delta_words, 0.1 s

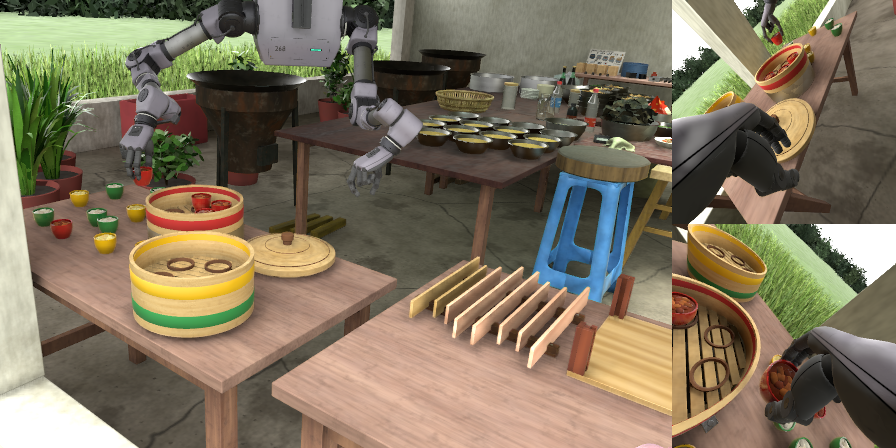R -545 513 1730, 0 100 0, -23 -1 -97, 53, tips 15 12 125, 23 80 125, 5 80 125, -12 42 56, -28 39 51. L 111 524 1695, -1 100 2, 98 0 22, 32, tips 15 -23 124, 23 -71 125, 5 -70 125, -11 -40 66, -27 -38 59. Base. Camera 711, 2 35 94, 100 -5 0

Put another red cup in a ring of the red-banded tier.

R right 55 down 3 near 13 ccw 10 close 15t501518498i499490499m500491498r500500500l500500500 L right 1 open 1t500500500i500500500m500499500r500500499l500500500 B500500500
